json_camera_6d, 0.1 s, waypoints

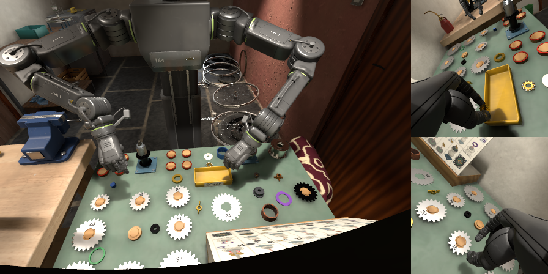R -255 97 604, 12 71 69, 37 61 -70, 10, tips 13 23 105, 13 55 105, 5 37 62, -9 34 55, -18 33 50. L 90 101 674, -6 68 73, 84 -36 40, 1, tips 12 -30 104, 13 -50 105, 5 -37 53, -8 -35 48, -18 -35 43. Base. Camera 1404, 0 -75 -66
{"right": {"position": [-0.255, 0.097, 0.604], "rotation": [0.919, -0.343, 0.192, 0.374, 0.610, -0.699], "gripper": 0.010, "thumb": [0.013, 0.023, 0.105], "index": [0.013, 0.055, 0.105], "middle": [0.005, 0.037, 0.062], "ring": [-0.009, 0.034, 0.055], "little": [-0.018, 0.033, 0.050]}, "left": {"position": [0.090, 0.101, 0.674], "rotation": [-0.539, -0.639, 0.549, 0.840, -0.362, 0.403], "gripper": 0.001, "thumb": [0.012, -0.030, 0.104], "index": [0.013, -0.050, 0.105], "middle": [0.005, -0.037, 0.053], "ring": [-0.008, -0.035, 0.048], "little": [-0.018, -0.035, 0.043]}, "base": [0.000, 0.000, 0.000]}

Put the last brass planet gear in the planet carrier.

{"right": {"position": [-0.255, 0.098, 0.604], "rotation": [0.921, -0.335, 0.198, 0.372, 0.609, -0.700], "gripper": 0.010, "thumb": [0.012, 0.024, 0.105], "index": [0.013, 0.056, 0.105], "middle": [0.005, 0.037, 0.062], "ring": [-0.009, 0.034, 0.055], "little": [-0.018, 0.033, 0.048]}, "left": {"position": [0.129, 0.074, 0.694], "rotation": [-0.384, -0.697, 0.606, 0.923, -0.262, 0.283], "gripper": 0.000, "thumb": [0.013, -0.040, 0.101], "index": [0.014, -0.041, 0.102], "middle": [0.005, -0.037, 0.054], "ring": [-0.008, -0.035, 0.048], "little": [-0.018, -0.034, 0.044]}, "base": [0.000, 0.001, 0.000]}
